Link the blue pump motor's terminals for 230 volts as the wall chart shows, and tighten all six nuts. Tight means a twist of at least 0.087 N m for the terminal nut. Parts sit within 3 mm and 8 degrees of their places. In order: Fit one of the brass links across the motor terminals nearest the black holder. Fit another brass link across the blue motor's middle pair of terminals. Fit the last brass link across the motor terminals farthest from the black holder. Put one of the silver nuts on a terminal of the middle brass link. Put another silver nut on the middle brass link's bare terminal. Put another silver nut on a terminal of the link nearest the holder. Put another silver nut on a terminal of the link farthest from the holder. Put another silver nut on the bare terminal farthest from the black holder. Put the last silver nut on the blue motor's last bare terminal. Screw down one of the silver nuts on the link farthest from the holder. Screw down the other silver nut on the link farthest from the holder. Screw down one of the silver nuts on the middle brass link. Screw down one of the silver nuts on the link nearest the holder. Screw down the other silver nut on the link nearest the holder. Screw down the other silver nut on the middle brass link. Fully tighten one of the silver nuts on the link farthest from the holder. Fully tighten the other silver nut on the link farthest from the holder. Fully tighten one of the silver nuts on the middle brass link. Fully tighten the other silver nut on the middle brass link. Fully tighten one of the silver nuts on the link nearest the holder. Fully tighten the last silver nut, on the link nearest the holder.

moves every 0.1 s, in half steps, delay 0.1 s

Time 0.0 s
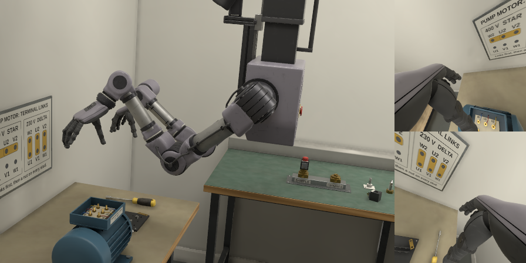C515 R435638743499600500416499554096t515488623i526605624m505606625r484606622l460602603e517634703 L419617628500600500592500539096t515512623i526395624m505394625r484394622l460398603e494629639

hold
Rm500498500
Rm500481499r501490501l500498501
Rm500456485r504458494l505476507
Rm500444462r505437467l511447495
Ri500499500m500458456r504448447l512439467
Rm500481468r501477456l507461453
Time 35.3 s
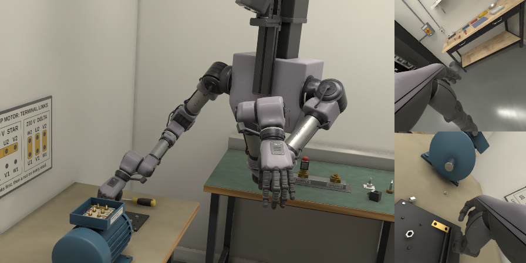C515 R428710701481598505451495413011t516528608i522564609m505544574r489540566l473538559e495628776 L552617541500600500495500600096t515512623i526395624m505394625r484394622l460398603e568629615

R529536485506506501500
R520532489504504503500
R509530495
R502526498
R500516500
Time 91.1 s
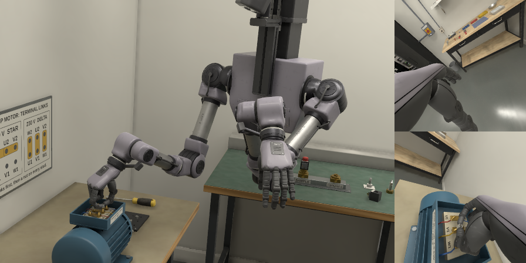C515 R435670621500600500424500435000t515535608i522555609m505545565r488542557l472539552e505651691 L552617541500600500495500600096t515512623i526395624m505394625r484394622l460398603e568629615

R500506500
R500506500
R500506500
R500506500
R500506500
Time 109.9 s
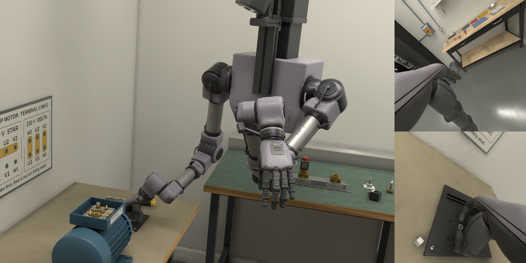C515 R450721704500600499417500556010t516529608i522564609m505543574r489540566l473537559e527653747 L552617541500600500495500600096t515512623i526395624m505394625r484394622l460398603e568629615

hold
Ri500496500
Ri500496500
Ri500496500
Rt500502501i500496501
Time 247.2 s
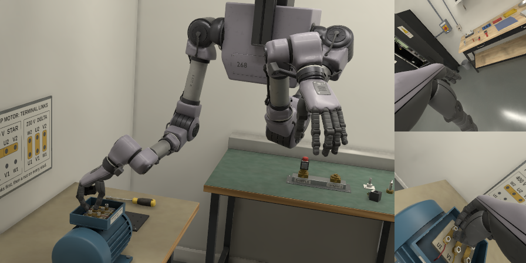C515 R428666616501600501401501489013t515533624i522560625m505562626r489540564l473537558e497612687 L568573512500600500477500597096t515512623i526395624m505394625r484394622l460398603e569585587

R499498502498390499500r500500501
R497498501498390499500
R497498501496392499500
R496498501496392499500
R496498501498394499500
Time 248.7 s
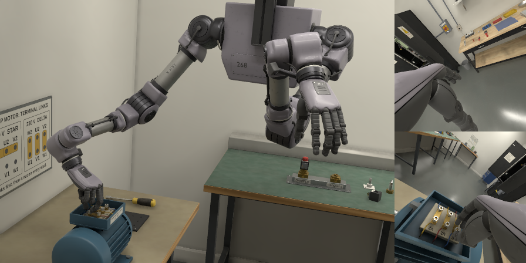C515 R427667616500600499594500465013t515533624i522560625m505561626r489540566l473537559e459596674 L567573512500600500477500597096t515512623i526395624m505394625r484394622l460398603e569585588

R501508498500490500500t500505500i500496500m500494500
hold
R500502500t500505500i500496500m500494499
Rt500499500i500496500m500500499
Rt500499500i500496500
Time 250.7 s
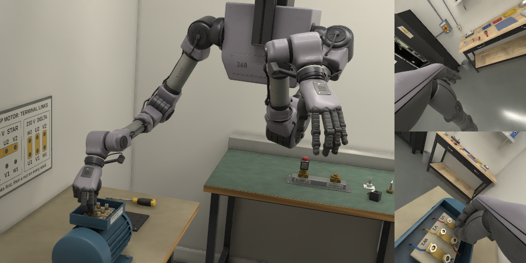C515 R428669616501600500474501403000t515540624i521554625m505556626r488542557l473539552e476603705 L568573512500600500477500597096t515512623i526395624m505394625r484394622l460398603e569585587

R501500498499592502500
R501500498502590501500
R500500500502592501500
R498500499501592503500
R498500499501592503500
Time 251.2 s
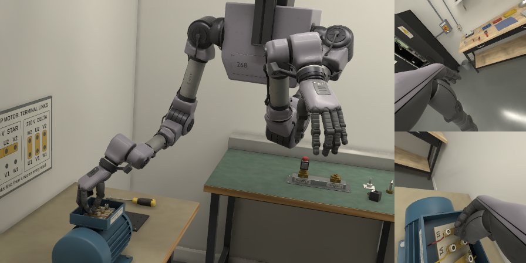C515 R428669615501600499410501457000t515540624i521554625m505556626r488543556l472540551e494611694 L567573512500600500477500597096t515512623i526395624m505394625r484394622l460398603e569585588

R498500499502594501500
R498500499502592501500
R497500501500592500500
R497500501500592500500t501514495i499493497m500489494
R497500501501588498500t501512496i500495498m500490495
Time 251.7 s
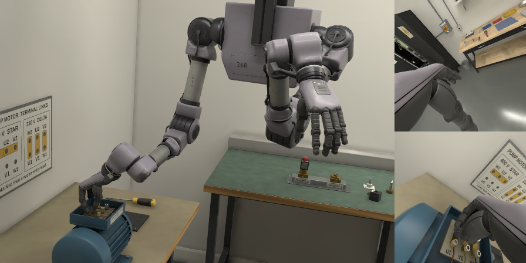C515 R427669615500600499409500540000t515539624i521554625m505555626r488543556l472540551e497612672 L568573512500600500477500597096t515512623i526395624m505394625r484394622l460398603e569585588

R497500503501586498500t501514494i500494497m500489494
R499500504502578501500t501511496i500495498m500492496
R499500504502564501500t500504499i500499500m500498499
R501498504500550500500t500501500i500501500m500501500
R502500505500534500500t500501500m500501500
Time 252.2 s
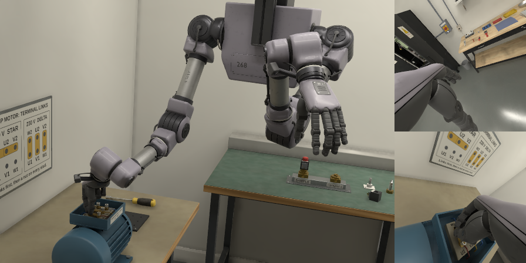C515 R426669615500600500460500592002t515538624i521554624m505555625r488543556l472540551e488606653 L567572512500600500477500597096t515512623i526395624m505394625r484394622l460398603e569585588

R503502503500522500500t500501499i500502500m500502500
Rt500501499i500502500
Rt500498499i500504500m500505500
Rt500497499i500504500m500507500
Ri500502501
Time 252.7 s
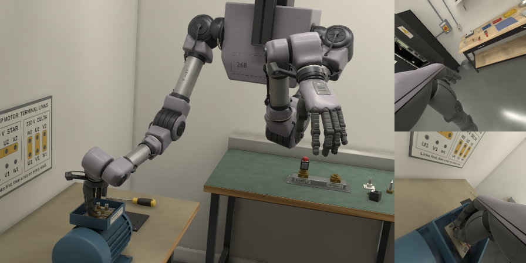C515 R426669615500600500478500598006t514535624i521557624m505555625r488543556l472540551e485604650 L567573512500600500477500597096t515512623i526395624m505394625r484394622l460398603e569585588

Rt500499500m500508502
Rm500508503
Rm500508503
Rm500509503
Rm500509503
Rm500509504
R502500505500494500500
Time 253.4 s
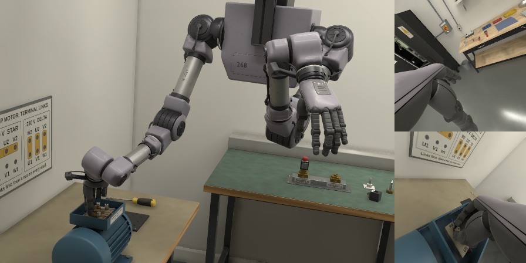C515 R426668615500600500478500598011t514533624i521559625m505559624r488543556l472540551e485604650 L567572512500600500477500597096t515512623i526395624m505394625r484394622l460398603e569585587

R502494505500486500500m500509504
R502492505501474498500
R503492503498464499500
R504494501498450499500m500505502
R504498501500438500500m500503501
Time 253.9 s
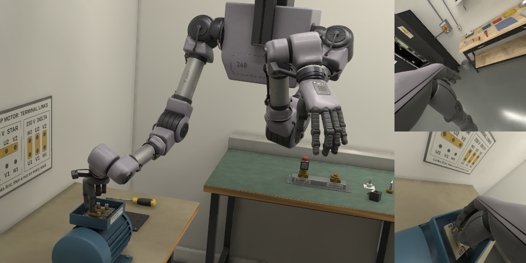C515 R427666615500600500458500591014t514533624i521559625m505565627r488543556l472540551e488606654 L567572512500600500477500597096t515512623i526395624m505394625r484394622l460398603e569585587

R502500501500424500500m500500501
R502500501499414502500i500501500m500495498r500498504l500499503
R502500501499412502500i500502500m500494498r500499505l500499504
R502500501500410500500m500495498r500500506l500499504
R500498500498408499500m500498499r500499506l500499505
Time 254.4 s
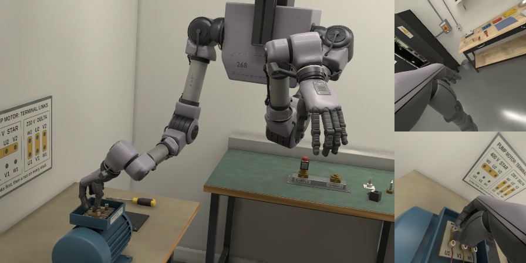C515 R427667615500600501408500538013t514533624i522560625m505562626r488541560l473539554e497612671 L568573512500600500477500597096t515512623i526395624m505394625r484394622l460398603e569585587

R499498502497410501500l500499504
R499498502497408501500r500499503l500499504
R499498502498410499500
R498500499498420499500r500500501
R498500499497432501500
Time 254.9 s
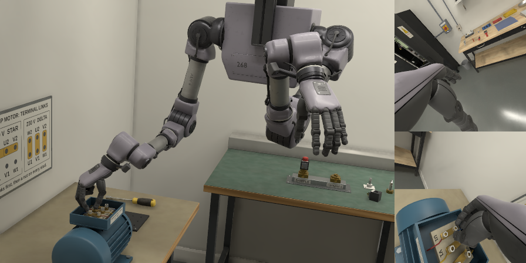C515 R427667616500600501409501458013t514533624i522561625m505561626r489540565l473538559e495611693 L567573512500600500477500597096t515512623i526395624m505394625r484394622l460398603e569585587

R501504498497444501500
R500506500498456499500
R499508497498470499500
R498510499498480499500i500499500m500498500
R502510501500488500500t501504500i500495500m500495500
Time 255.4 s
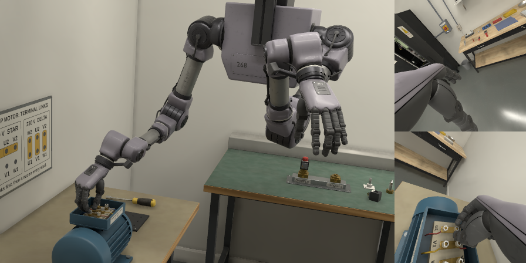C515 R427668616500600500434500425013t514533624i522561625m505561626r489540566l473538559e487608702 L567573512500600500477500597096t515512623i526395624m505394625r484394622l460398603e569585587

R500506500500496500500m500495500
Ri500499500m500494500
Rt500503501i500501500m500494500
R501502503500502500500t500499500i500499500m500497500
R501502503500504500500t501507498i500494499m500498498r500500499l500500499
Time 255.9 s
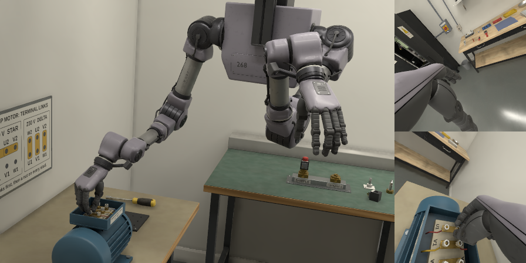C515 R427669615500600500437500422005t515536625i521559626m505554626r489540566l473538559e486608702 L567573512500600500477500597096t515512623i526395624m505394625r484394622l460398603e569585587

R502502501500508500500t501514494i499490497m500495496r500500497l500500497
R502502501501516498500t502519492i499489496m500492495
R503500499501530498500t502514494i499491496m500494496r500500497
R503500499500544500500t502514495i499490496m500493497r500500497l500500498
R501500498500560500500t501514495i499489496l500500498
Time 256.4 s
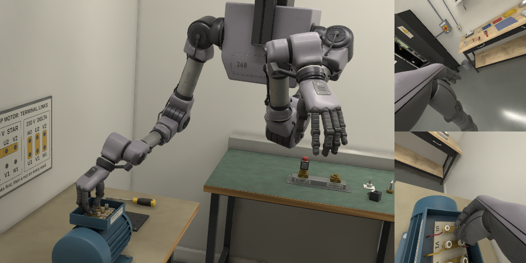C515 R427669616501600500424500435000t516540623i521557625m505553624r489540562l473538557e489609700 L567573512500600500477500597096t515512623i526395624m505394625r484394622l460398603e569585587

R501500498500570500500t501516494i499488496m500492497r500500497l500500498
R501500498502578501500r500501497l500500498
R501500498502582501500l500501498
R499500497500584500500r500501498l500501498
R498500499500584500500
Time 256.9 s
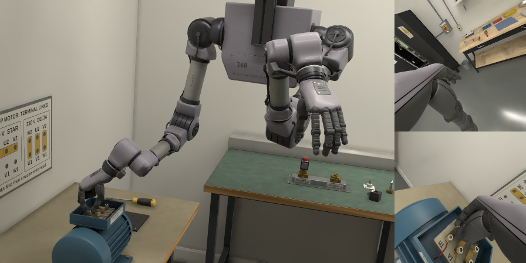C515 R428669615500600500400500498000t516540623i521558626m505552625r488541558l473538553e497612686 L568573512500600500477500597096t515512623i526395624m505394625r484394622l460398603e569585588

R496500499502580501500i499487495r500501498l500501498
R496500499502570501500t500512495i499490496m500495497r500501499l500501499
R497500501500560500500t500504498i500498499m500498499r500500501l500500501
R497500501500548500500t501500500i500501500m500501500r500499501l500499501
R497500501500532500500t501500500i500502501
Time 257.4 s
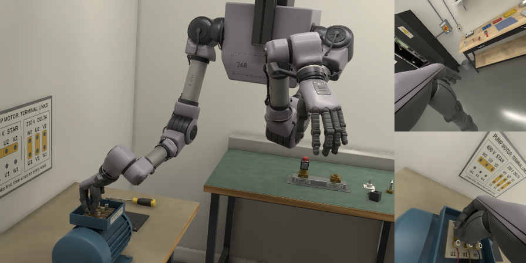C515 R427669615500600500419500559001t515538623i521556625m505552625r488542557l473539552e496611667 L567573512500600500477500597096t515512623i526395624m505394625r484394622l460398603e569585588

R497500501500520500500i500502501m500501500
R499500502500510500500t500501500i500502500m500501500
Rt500499500i500503500m500504500
Rt500498499i500504500m500505500
Rt500498499i500503500m500503500
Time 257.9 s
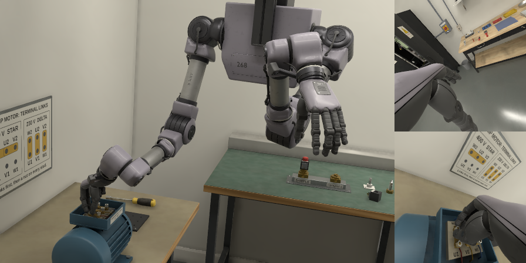C515 R427669615500600500428500570007t516536624i522560626m505555625r488541557l473538552e494610663 L567573512500600500477500597096t515512623i526395624m505394625r484394622l460398603e569585587

Rt500498499
Rt500499500
Rm500503500r500499504l500500503
Rt500500501i500499499r500499506l500499505
hold
Rt500500501r500500505l500500504
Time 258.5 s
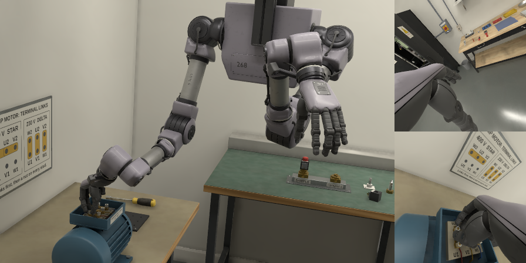C515 R427669615500600500428500570012t515533624i522562626m505559625r489540561l473538555e494610663 L567573512500600500477500597096t515512623i526395624m505394625r484394622l460398603e569585587

hold
R500496500t500499500
R500492500
R498490499
R500488500
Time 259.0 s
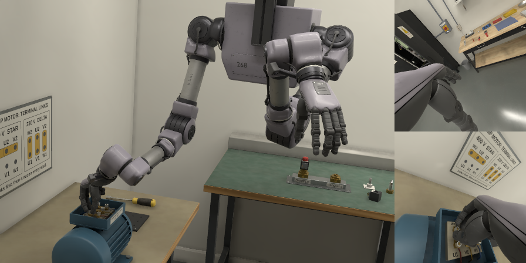C515 R427669615500600500428500570013t515533624i522561625m505560625r489540566l473538559e494610663 L568573512500600500477500597096t515512623i526395624m505394625r484394622l460398603e569585587

R500490500
R500494500
R500496500
Rl500500501
R500500500
